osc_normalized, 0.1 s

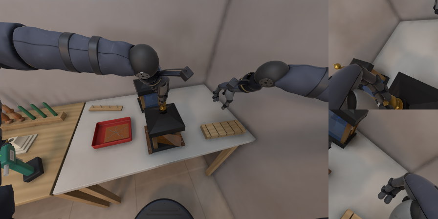R 524 -262 244, 0 1 -100, 97 26 0, 40, tips 15 19 125, 23 74 125, 6 74 125, -10 40 66, -22 39 60. L 488 6 295, 2 -1 -100, -97 26 -2, 6, tips 15 -32 125, 22 -50 122, 6 -55 123, -10 -40 66, -22 -39 60. Base. Head 0 45. Camera 127 0 591, 71 0 -70, 0 -100 0

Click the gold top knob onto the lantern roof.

[0.000, 0.000, 0.000, 0.000, 0.000, 0.000, 0.16, 0.000, 0.000, 0.000, 0.000, 0.000, 0.000, 0.000, 0.000, 0.000, 0.000, 0.000, 0.000, 0.000, 0.000, 0.000, 0.000, 0.000, 0.000, 0.000, 0.000, 0.000, 0.59, 0.000, 0.000, 0.000, 0.003, -0.027, 0.002, 0.001, -0.016, 0.002, 0.000, 0.000, 0.000, 0.000, 0.000, 0.000, 0.000, 0.000, 0.000, 0.000, 0.000]
